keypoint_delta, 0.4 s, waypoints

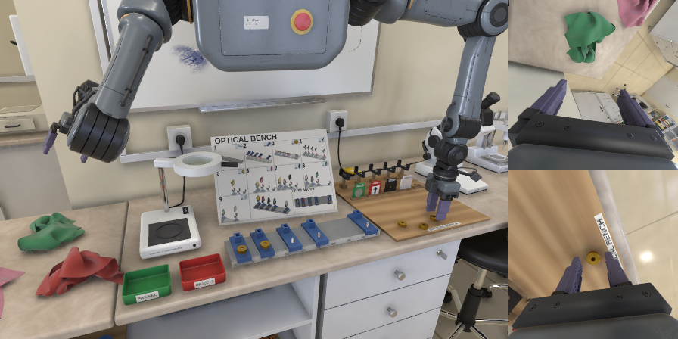R 583 521 865, 0 100 0, 5 0 -100, 44. L -583 306 883, -56 82 -8, -65 -50 -58, 94. Base. Camera 562, -1 39 92, 100 2 0

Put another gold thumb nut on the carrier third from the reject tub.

R499514500501501499501501499 L500500500 B500500500
